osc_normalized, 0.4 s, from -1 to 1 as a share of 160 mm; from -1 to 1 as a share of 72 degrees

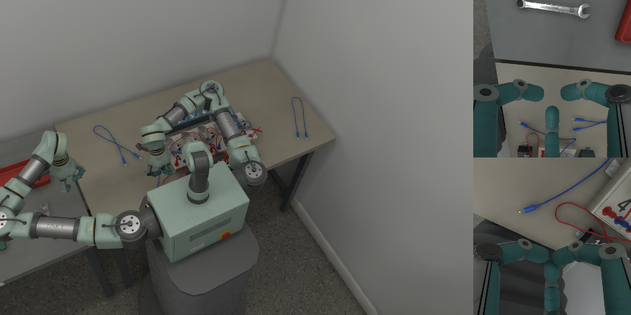R 315 -4 139, -8 -10 -99, 4 -99 10, 6, tips 0 -14 129, 9 5 127, -8 4 126. L 393 330 187, 0 0 -100, 81 58 0, 24, tips 0 20 133, 17 -10 132, -17 -10 133. Base. Camera -520 328 1540, 45 -37 -81, -50 -86 11

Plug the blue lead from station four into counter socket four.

[-0.141, 0.243, -0.279, -0.069, -0.028, -0.402, 0.66, 0.000, -0.008, 0.004, 0.015, 0.007, 0.007, -0.018, 0.011, 0.007, 0.000, 0.000, 0.000, 0.000, 0.000, 0.000, 0.66, 0.000, 0.000, 0.000, 0.000, 0.000, 0.000, 0.000, 0.000, 0.000, 0.000, 0.000, 0.000]
